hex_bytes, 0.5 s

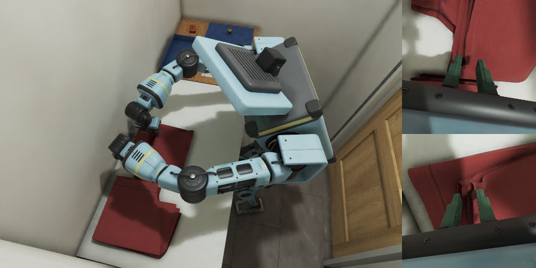R -219 999 636, 16 96 21, 97 -11 -22, 26. L -256 998 459, 14 98 11, 97 -12 -22, 26. Base. Camera 1059, 0 85 52, 100 0 0

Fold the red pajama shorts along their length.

8199BD79B9347F7849E288179B87A394A7FE82CE8F800800800
